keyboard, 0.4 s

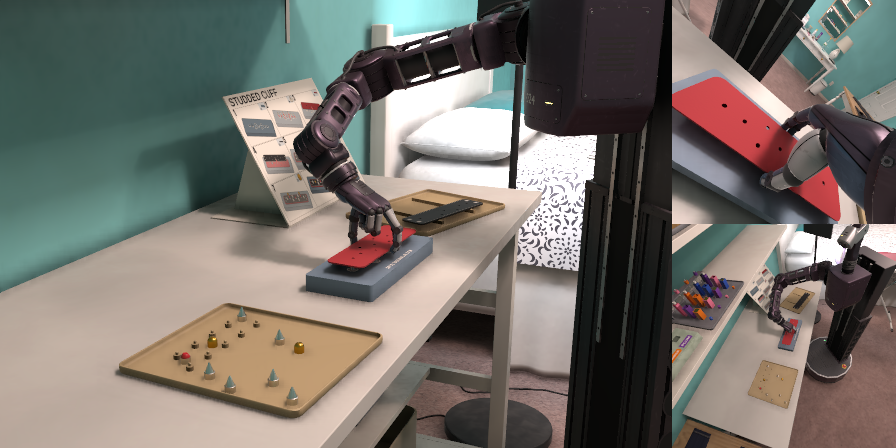R 66 425 1364, 5 100 -3, 89 -6 -46, 64, tips 13 2 104, 20 78 106, 5 79 106, -9 35 49, -18 34 44. Base. Camera 475, 0 27 96, 100 0 0

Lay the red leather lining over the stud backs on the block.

> f4 x15
